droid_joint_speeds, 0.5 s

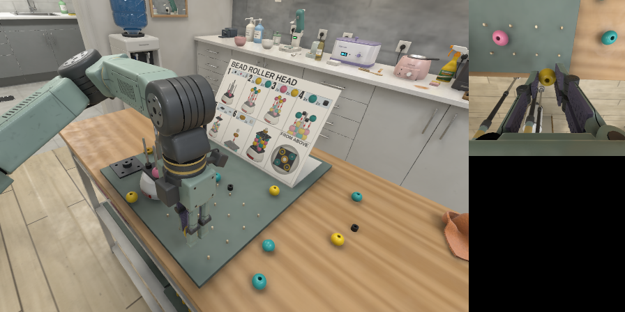R joints -16 109 73 117 65 96 -97, 497 -294 105, 0 0 -100, -13 -99 0, 26. Torso joints 602. Base. Camera 300 -506 470, 69 44 -57, 57 -82 6

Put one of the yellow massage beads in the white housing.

[-0.37, -0.02, -0.32, -0.17, -0.12, 0.34, 0.87, 0.85, 0.000, 0.000, 0.000, 0.000]
